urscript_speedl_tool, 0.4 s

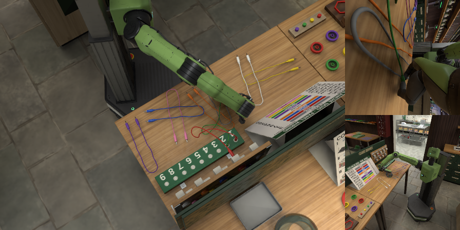R 137 1688 773, 16 67 73, -98 3 18, 0, tips 19 39 104, 18 62 107, 7 43 70, -10 41 63. Base. Camera 2512, -5 93 36, 100 6 0

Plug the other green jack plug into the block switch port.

speedl(in_tool([-0.066, -0.004, -0.058, -0.03, -0.07, 0.07]), a=5)
rq_move(255)
set_thumb([0.002, 0.008, -0.005])
set_index([0.001, -0.004, -0.003])
set_middle([0.000, 0.000, -0.007])
set_ring([0.000, 0.001, -0.008])
set_base([0.000, 0.000, 0.000])
